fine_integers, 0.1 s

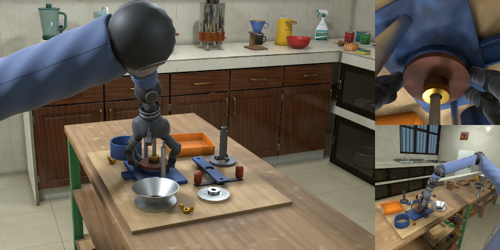R 712 -48 57, 17 31 -93, -87 50 1, 81, tips 0 -55 177, 15 49 178, -15 48 178. Base. Camera 207 -1338 616, 41 86 -30, 90 -43 2
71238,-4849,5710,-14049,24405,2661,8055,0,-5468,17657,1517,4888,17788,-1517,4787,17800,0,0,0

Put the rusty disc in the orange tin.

71246,-4805,6023,-14033,24388,2588,6586,0,-2505,17170,1517,2406,17391,-1517,2405,17402,3,-6,3
